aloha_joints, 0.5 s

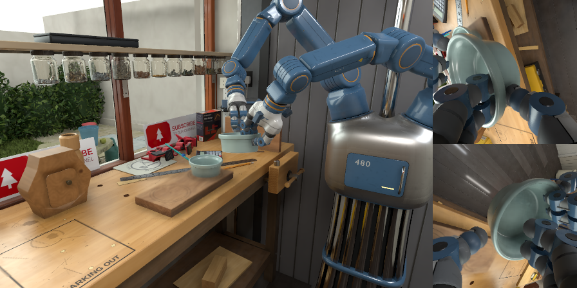R joints 36 21 -10 112 48 39 -121, 425 -400 236, 50 37 -79, 65 44 62, 38, tips 0 -31 116, 15 29 118, -15 30 117. L joints -33 81 6 40 10 62 -79, 500 -303 229, -17 -51 -84, 27 79 -54, 3, tips 0 10 115, 15 -15 116, -14 -17 117. Torso joints 359. Camera 1233 47 441, -80 -53 -28, -55 83 0
[-0.569, 1.406, 0.104, 0.702, 0.182, 1.079, -1.372, 0.02, 0.000, 0.010, 0.115, 0.015, -0.015, 0.116, -0.014, -0.017, 0.117, 0.630, 0.359, -0.173, 1.955, 0.830, 0.672, -2.105, 0.33, 0.000, -0.031, 0.116, 0.015, 0.029, 0.118, -0.015, 0.030, 0.117, 0.359]

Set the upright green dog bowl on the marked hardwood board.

[-0.565, 1.401, 0.108, 0.710, 0.186, 1.075, -1.376, 0.00, -0.001, -0.003, 0.105, 0.018, -0.001, 0.107, -0.017, -0.003, 0.109, 0.688, 0.434, -0.127, 1.961, 0.931, 0.631, -2.233, 0.21, 0.000, -0.023, 0.115, 0.015, 0.022, 0.117, -0.015, 0.024, 0.117, 0.359]
